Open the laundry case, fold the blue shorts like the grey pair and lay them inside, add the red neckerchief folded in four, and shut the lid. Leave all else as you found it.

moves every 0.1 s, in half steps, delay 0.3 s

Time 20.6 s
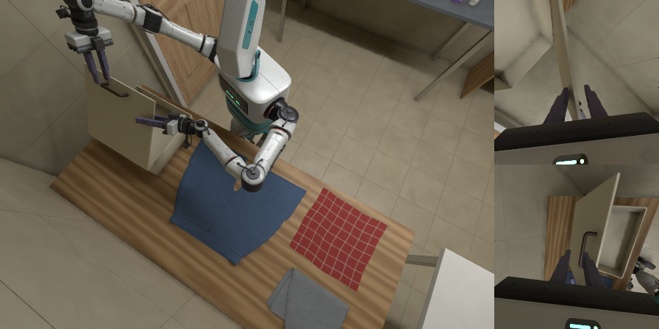C570 R359672397479591464547542578030e397665468 L385701373402500519485436425039e503694305

R539494552e517490563
R545494555e519494564
R542498551501500498504e513500554
R533500539
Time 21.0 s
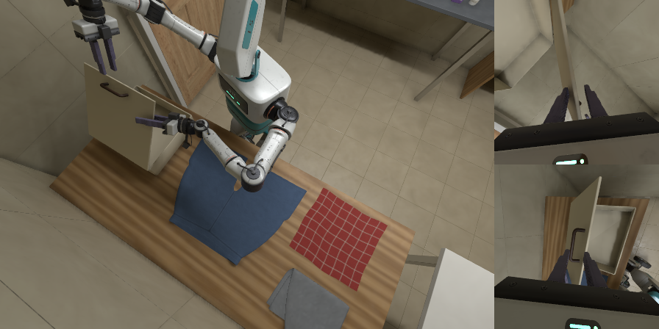C570 R366669406478591464546542578035e400662478 L385701373402500519485436425039e503694305

R520500525
hold
hold
hold
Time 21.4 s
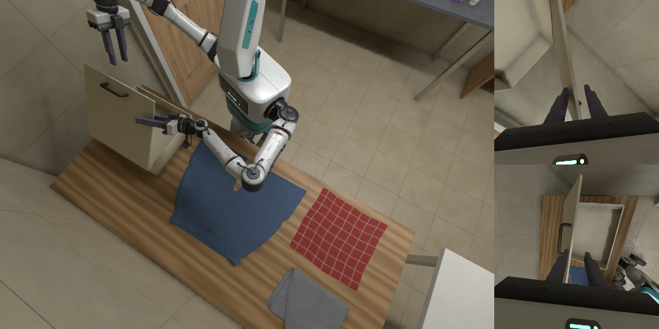C570 R374668416478591464547542578039e403662489 L385700373402500519485435425039e503694305

hold
R503504499501496503500 L497498496503500499500
R505508498500492504500 L495494493
R505512498501488507500 L493490487505498498500
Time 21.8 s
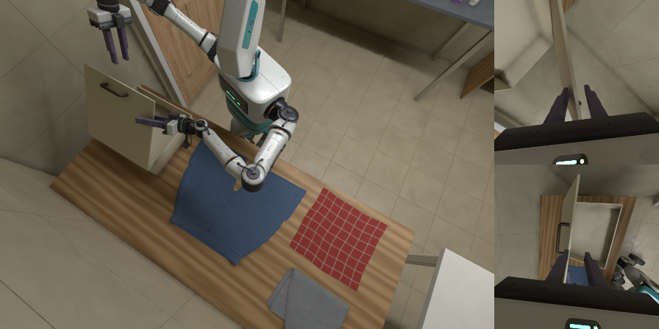C570 R375668417478591464547542578039e403662490 L385700373402500519485436425039e503694305

R508516498501482510503 L493488484507498499500
R514520496504478514500 L490486481512500500500
R515526497505474516504 L488484477514500499500
R516528495505472516500 L485480473515498497500
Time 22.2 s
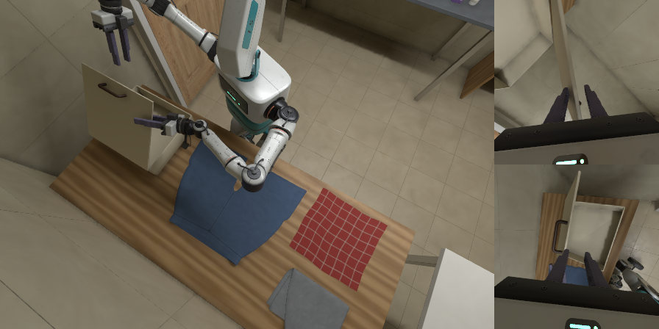C570 R376670417477590463539543581039e403664492 L384699371402500519485438423039e503694305

R516528495503470515500 L484480471515500497500
R516528495505468516500 L482480467517500498500
R516530495504468518503 L480480466520498497500
R516530495504470518500 L482482467518500496500
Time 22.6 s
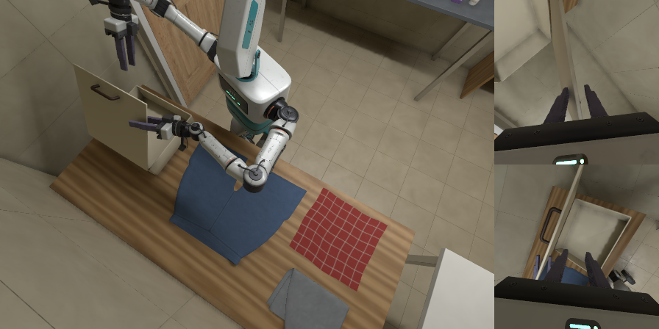C570 R380677416474588460514544589043e401669497 L381695366402500520483448416039e505694304

R518530496505470516500 L481484469518500496500
R519528495505470516500e502518522 L480484466518498496500
R516528495504470518503 L480486466518498496500
R516528495504470518500 L480488466519500499500
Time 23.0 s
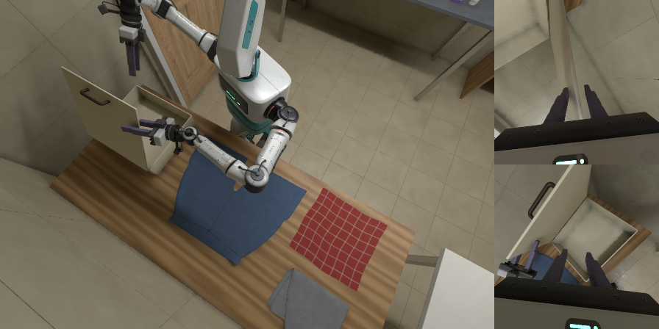C570 R383683415471586457490541590046e401673500 L377692359402500520482458411039e505694304

R518530496505468516500 L480490466519500499500
R518530496505468516500 L479492463518500496500
R519528495504470518503 L481490464518500496500
R519528495504470518500 L481492464518498496500
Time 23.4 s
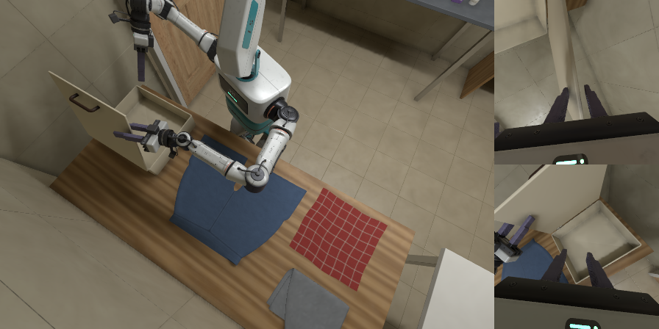C570 R386689414470583453464535586049e401677504 L372689352402500520481472406039e505693304

R519530495505470516500 L479494463518498496500
R518530496505470516500 L479496463518500496500
R518528496504470518503 L479498463520500497500
R519528495504470518500 L481498464520500497500
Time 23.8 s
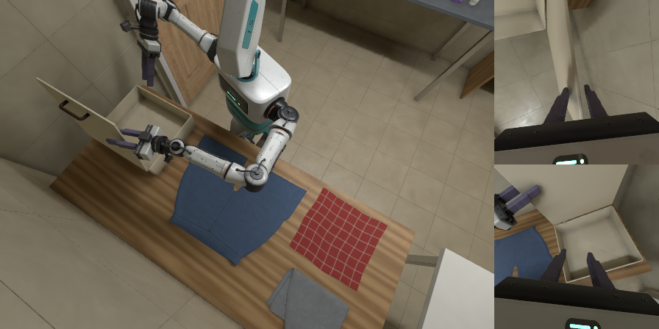C570 R391695412470581449441526576052e401682508 L368687344402500519481486403039e504692305

R519530495505470516500 L480500466517500498500
R518530496505470516500 L481500469515498497500
R516526495503472515500 L483504472514498496500
R515522497502476513500 L487502479511500497500
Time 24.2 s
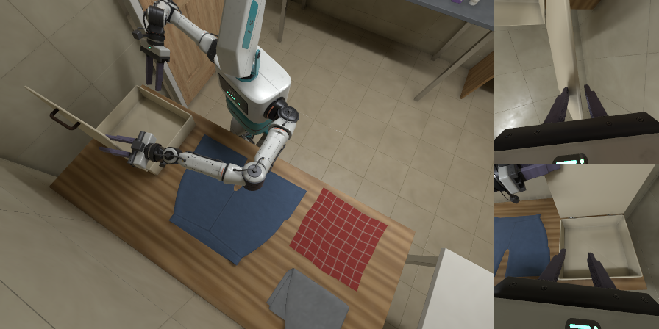C570 R395702411471579445422514561055e402687511 L363686337402500520480500402039e503691306

R513518498503480511503 L490502481510500499500
R508514498502486508500 L494502485507500499500
R505510498502490505500 L496502491
R503504499 L497500496503498499500
